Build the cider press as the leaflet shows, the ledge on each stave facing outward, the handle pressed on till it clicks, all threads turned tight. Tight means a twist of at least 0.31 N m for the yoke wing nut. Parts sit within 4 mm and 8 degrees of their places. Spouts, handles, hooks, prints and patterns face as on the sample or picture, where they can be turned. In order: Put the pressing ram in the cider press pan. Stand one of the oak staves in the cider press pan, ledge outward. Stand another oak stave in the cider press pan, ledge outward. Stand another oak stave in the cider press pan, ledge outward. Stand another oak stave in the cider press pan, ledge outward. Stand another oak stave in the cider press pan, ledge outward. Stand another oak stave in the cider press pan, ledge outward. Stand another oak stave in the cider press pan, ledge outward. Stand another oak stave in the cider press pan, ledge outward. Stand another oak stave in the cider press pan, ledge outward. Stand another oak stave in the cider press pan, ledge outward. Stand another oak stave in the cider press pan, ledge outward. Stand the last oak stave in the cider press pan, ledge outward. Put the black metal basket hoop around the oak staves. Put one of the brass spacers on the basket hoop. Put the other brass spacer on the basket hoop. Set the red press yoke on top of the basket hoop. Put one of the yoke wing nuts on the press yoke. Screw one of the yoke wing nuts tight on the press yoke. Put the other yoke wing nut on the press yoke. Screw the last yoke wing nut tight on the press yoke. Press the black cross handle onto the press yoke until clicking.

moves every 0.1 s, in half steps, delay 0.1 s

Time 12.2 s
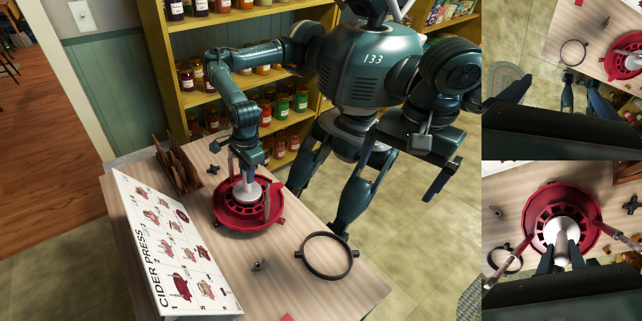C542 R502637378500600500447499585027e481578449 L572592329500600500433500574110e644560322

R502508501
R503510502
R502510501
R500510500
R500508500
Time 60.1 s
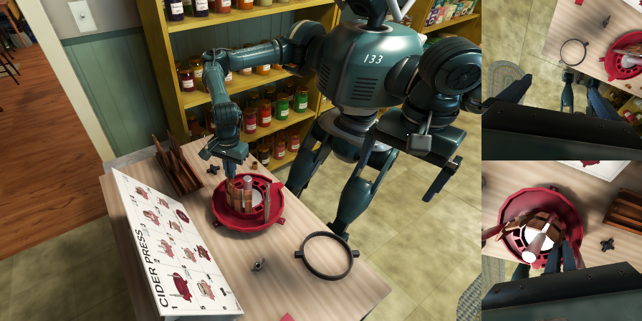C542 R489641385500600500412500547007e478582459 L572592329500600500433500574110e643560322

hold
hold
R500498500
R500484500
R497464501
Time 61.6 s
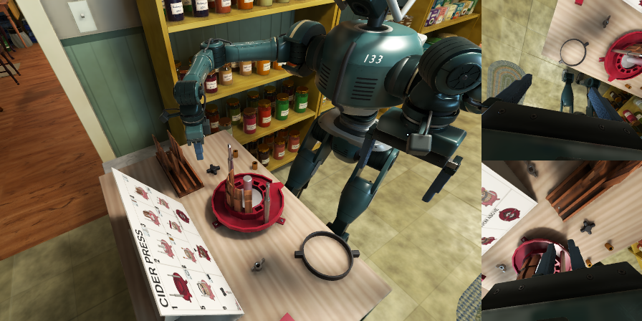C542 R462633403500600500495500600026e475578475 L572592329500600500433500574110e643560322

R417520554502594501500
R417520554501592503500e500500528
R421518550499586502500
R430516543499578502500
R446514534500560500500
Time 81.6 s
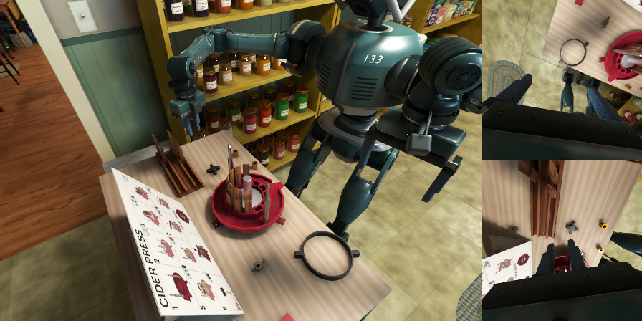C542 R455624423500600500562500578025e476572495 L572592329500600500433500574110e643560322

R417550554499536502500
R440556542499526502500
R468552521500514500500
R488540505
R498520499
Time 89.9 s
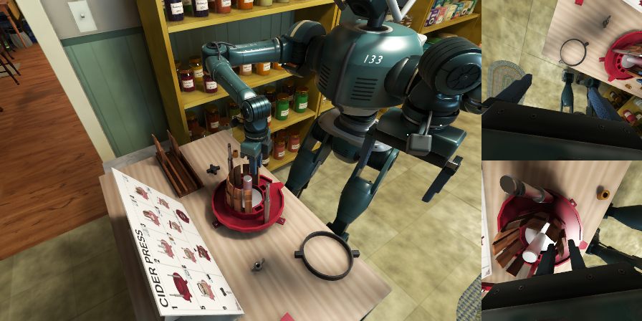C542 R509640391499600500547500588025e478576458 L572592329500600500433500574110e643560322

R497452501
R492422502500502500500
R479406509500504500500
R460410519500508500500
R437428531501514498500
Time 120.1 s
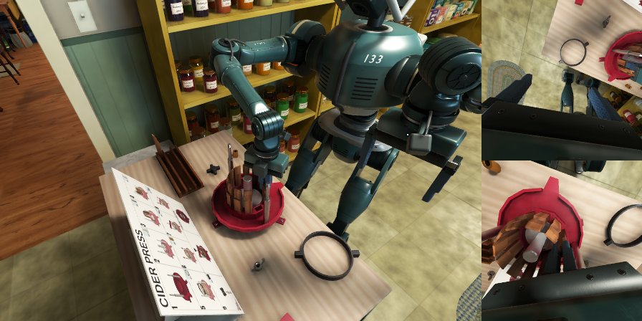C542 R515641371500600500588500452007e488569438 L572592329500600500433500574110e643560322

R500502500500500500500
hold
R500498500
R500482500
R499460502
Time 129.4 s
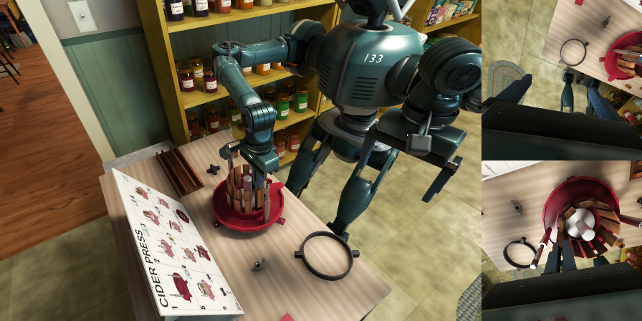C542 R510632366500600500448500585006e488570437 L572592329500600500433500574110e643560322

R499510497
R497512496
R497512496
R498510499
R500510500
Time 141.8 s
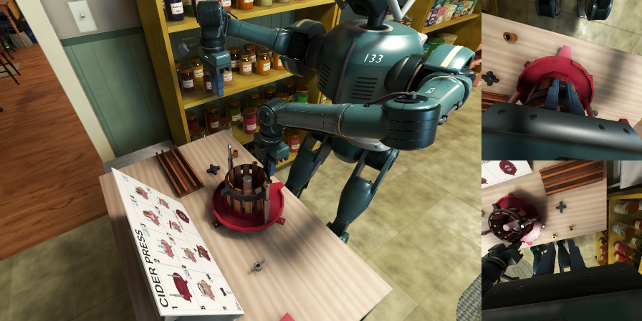C542 R481593429500600500448500585025e480560500 L520643388498600498553499415013e576568342

L500504500
hold
hold
L500498500
hold
hold
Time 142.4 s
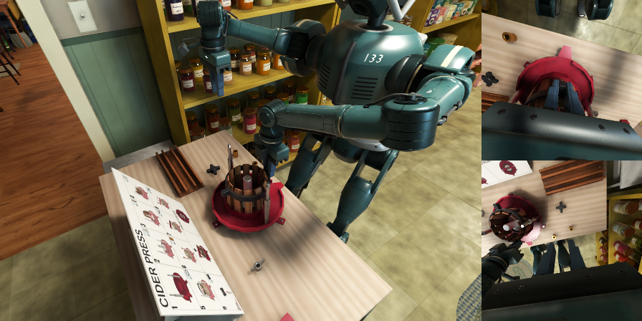C542 R481593429500600500448500585025e480560500 L520644388498600498553500415013e575568342

hold
hold
R500500500500500500516 L500500500500500500515
hold
hold
hold
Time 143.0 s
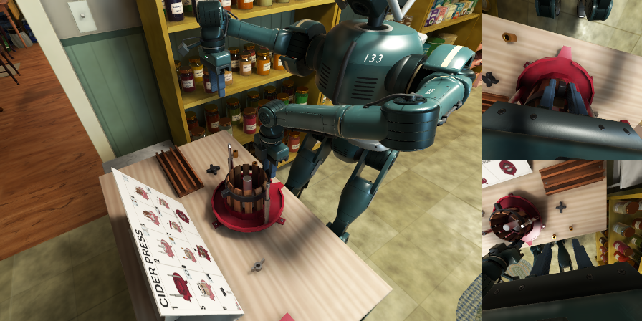C542 R481593429500600500448500585041e480560500 L520644388499600499553500415028e575568342

R503498499500498500500 L500490500
R507492499500496500500 L499474497
R516502500500490500500 L510452487
R531528499500482500500 L524430470
R548560497501472498500 L541420452501500498500
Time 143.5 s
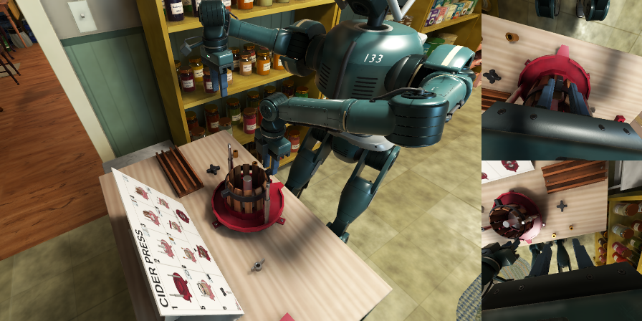C542 R484593429500600500443500582041e480559500 L521636386498600498553500415028e577565341

R562584496500464500500 L557422436
R568600497500460500500 L567428425
R568606497500460500500e492530489 L570434420
R564614497501462498500e491532479 L575440416
R557618497499466497500e491538479 L576444414499500497500
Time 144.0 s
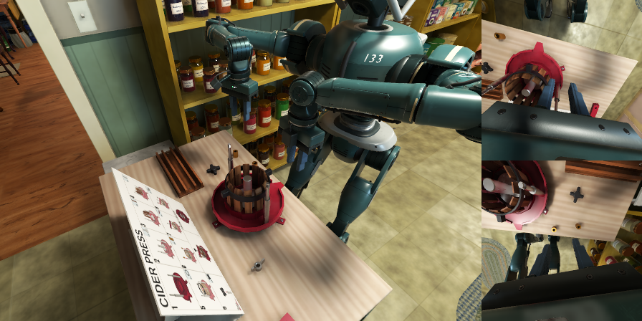C542 R500617428499600501419499559041e478566499 L537617368499600499553500415028e598556329

R548622497499472497500e490546476 L576446414
R538624498498478499500e492550473 L575448416
R526620499500486500500 L576448414501500498500
R513612501500492500500 L576448414
R504592500 L572450417
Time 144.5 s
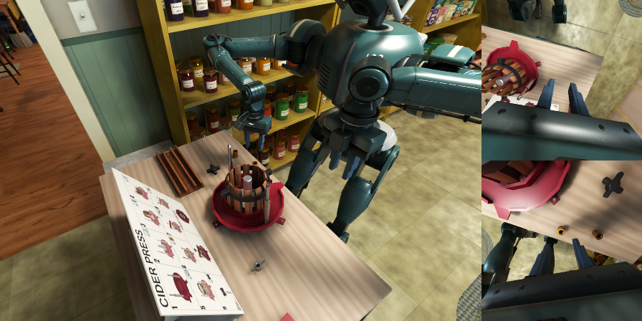C542 R510650427500600501409500541041e476578492 L558603346499600500553500415028e626554322

R502566501 L566454424499500497500
R500538500 L552464440e552500506
R500516500 L535474458
L521484475
L509494489501500498500
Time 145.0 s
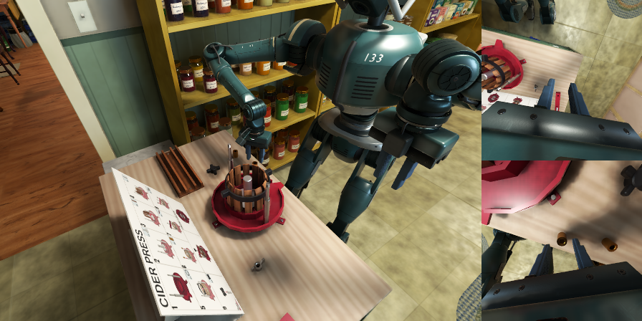C542 R510662427500600501409500541041e476586490 L572593330500600500553500415028e644555323

hold
hold
hold
R500518500498498499500
R498536499
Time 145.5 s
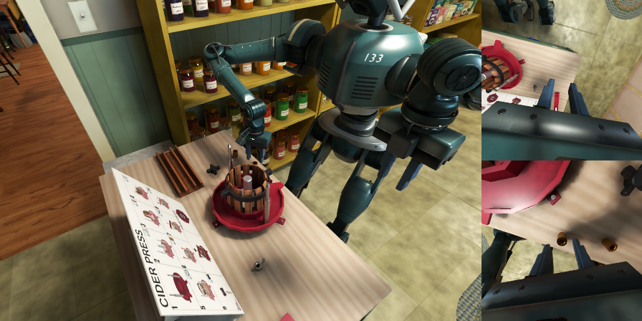C542 R510662427500600501409500541041e476586490 L572592329501600500553500415028e644555323

R497546501
R498540499499500502500
R500524500
hold
R500502500
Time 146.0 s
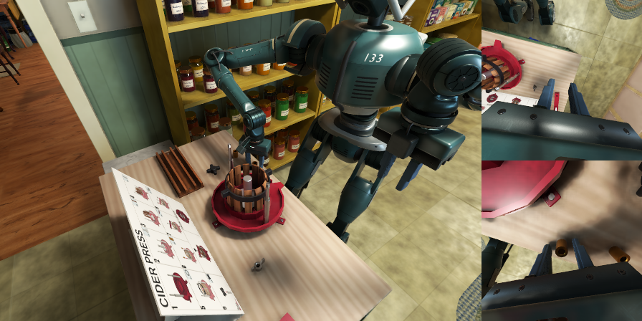C542 R510671427500600500408500540041e477590489 L572593329501600500553500415028e644555323

hold
R500500500500500500460
hold
hold
hold
hold
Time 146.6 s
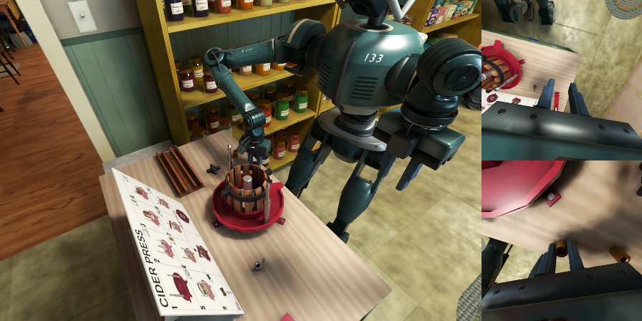C542 R510671427500600500408500540021e477590489 L572593329501600500553500415028e644555323

hold
R500496500
R500478500
R499454497
R501424487
R502402471e493450480
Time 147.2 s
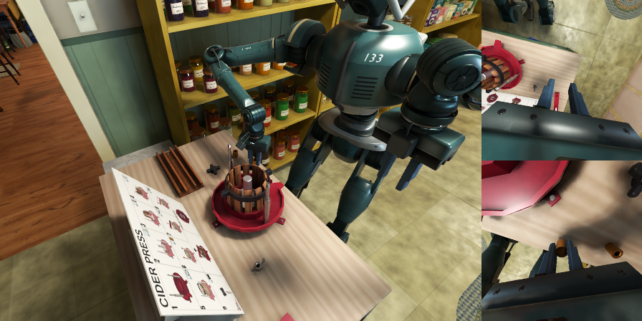C542 R510665427500600500408500540020e476588490 L572593329501600500553500415028e644555323

R503394446500502500500
R504398424
R507406405501504498500
R510418397
R509426390500504500500
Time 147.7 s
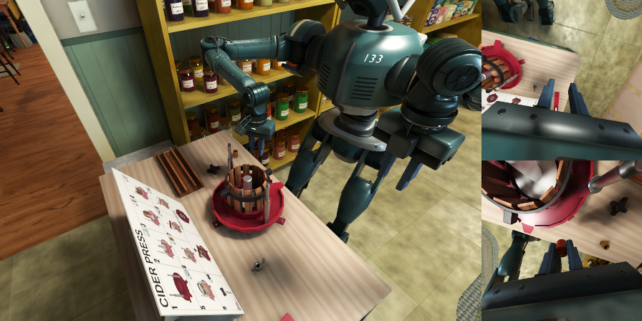C542 R511637406500600500409500542020e476575471 L572593329501600500553500415028e644556323

R509434386499504502500
R509438381499504502500
R509442381500504500500
R508446383500504500500
R508448385497504501500
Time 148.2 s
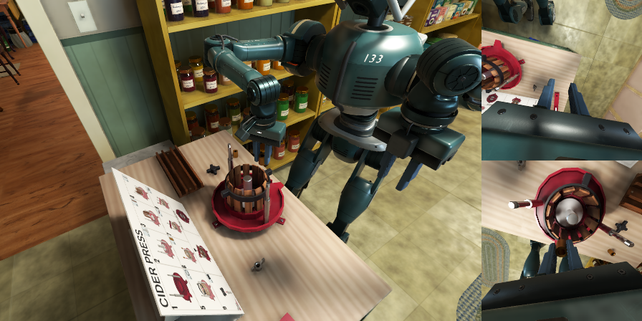C542 R514622379501600501411500545020e482569449 L572593329501600500553500415028e644556323

R508458397497504501500
R505472418
R502492448
R500508472
R499512490
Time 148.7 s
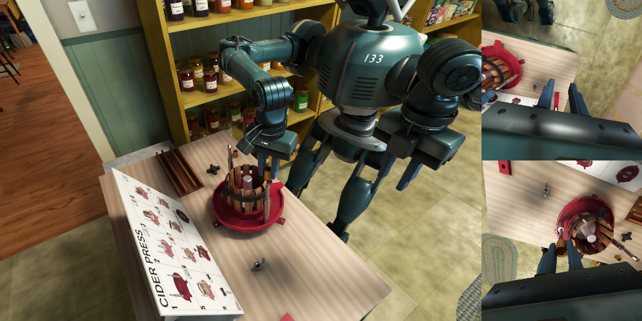C542 R515614357501600500412500547020e495565430 L572593329501600500553500415028e644556323

hold
hold
hold
R499502502500502500500
R499508502
R499512502
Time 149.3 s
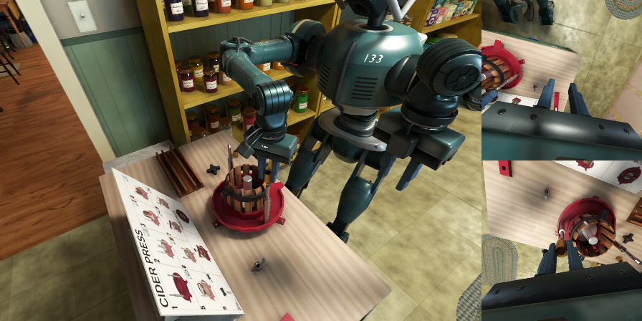C542 R515615357500600500412500547020e496566429 L572593329501600500553500415028e644556323

R501512503
R502510501
R500510500
R500512500
R500512500
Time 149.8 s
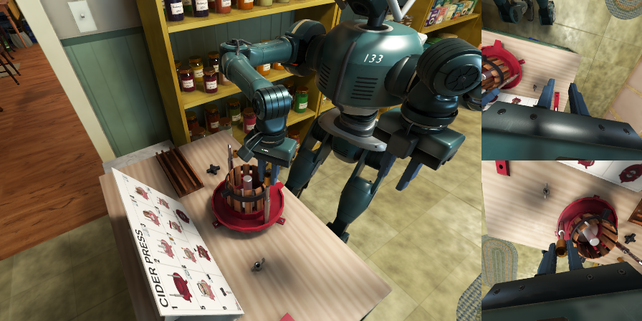C542 R515619357500600500412500548020e495568429 L572593329501600500553500415028e644556323

R500512500
R500510500
R500510500
R500512500
R500512500
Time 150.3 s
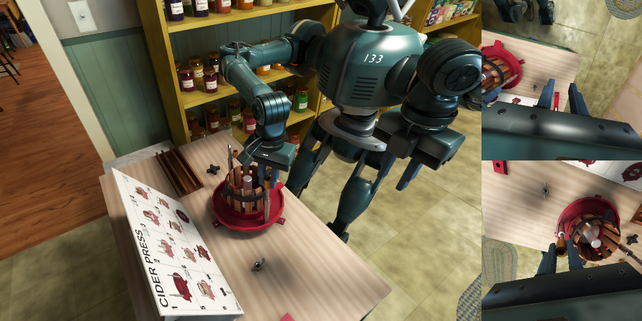C542 R515621357500600500412500548020e495569429 L572593329501600500553500415028e644556323

R500512500
R500512500
R499512502
R499510502
R500510500e500500500
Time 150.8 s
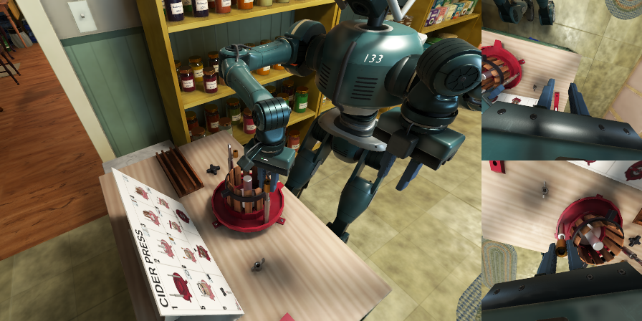C542 R515625357500600500412500548020e495571429 L572593329501600500553500415028e644556323

R500512500e501498498
R500510500
R500510500
R500512500
R500512500
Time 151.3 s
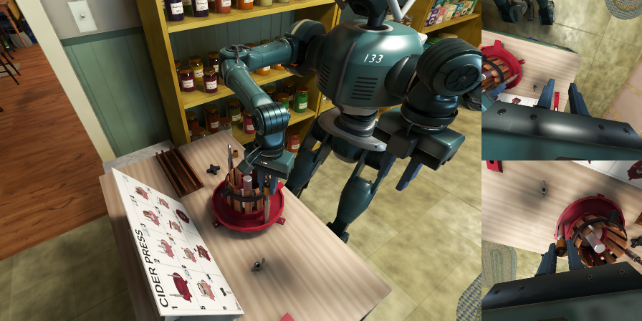C542 R515628357500600500412500548020e495571429 L572593329501600500553500415028e644556323

R500512500
R500512500
R500512500
R500510500
R500510500
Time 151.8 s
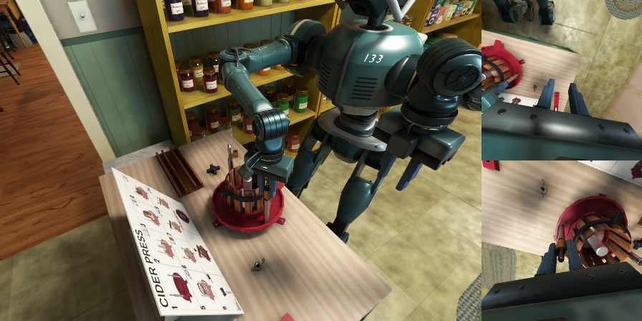C542 R515631357500600500412500548020e495573429 L572593329501600500553500415028e644556323

R500510500
R500512500
R500510500
hold
hold
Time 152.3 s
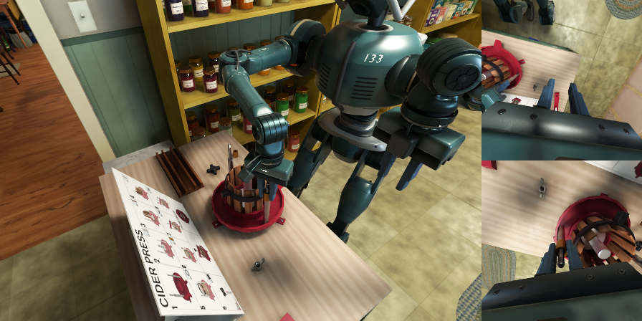C542 R515633357500600500412500548020e495574429 L572592330501600500553500415028e644556323

R500500500
hold
hold
hold
R500500500500500500521
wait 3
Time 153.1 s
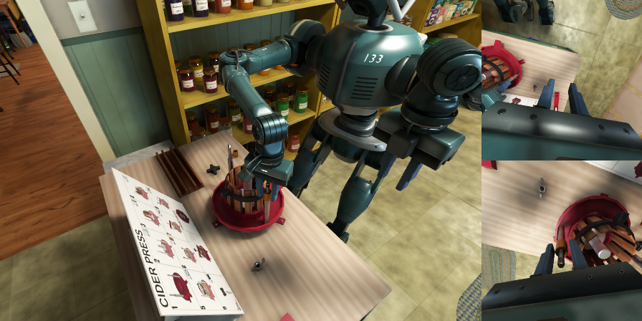C542 R515633357500600500412500548035e495574429 L572593329501600500553500415028e644556323

hold
R500486500
R500468500
R498440503
R497416510
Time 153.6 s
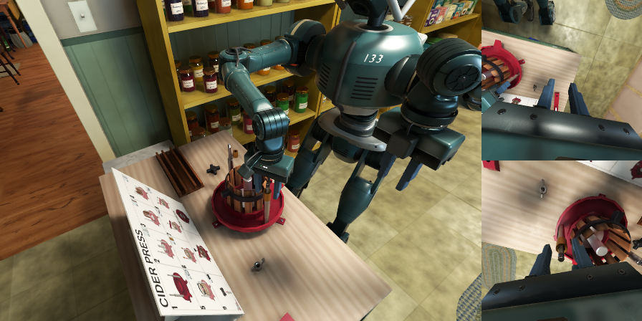C542 R515629357500600500412500548041e495573429 L572593329501600500553500415028e644556323

R491422527500504500500
R487448548500508500500
R479488573500510500500
R473522593501512498500
R470548607503516499500
